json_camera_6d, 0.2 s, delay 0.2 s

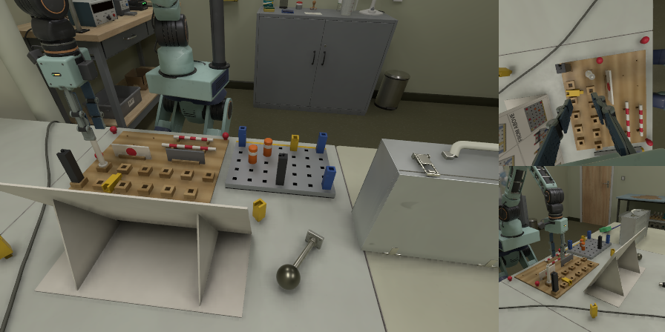R -405 -102 664, -3 78 63, -1 -63 78, 45. Base. Camera 533, 3 -78 -63
{"arm": {"position": [-0.405, -0.102, 0.664], "rotation": [-1.000, -0.019, -0.023, -0.006, -0.629, 0.777], "gripper": 0.045}, "base": [0.000, 0.000, 0.000]}

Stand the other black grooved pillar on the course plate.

{"arm": {"position": [-0.474, -0.092, 0.648], "rotation": [-0.994, -0.089, 0.057, 0.100, -0.614, 0.783], "gripper": 0.045}, "base": [0.000, 0.000, 0.000]}
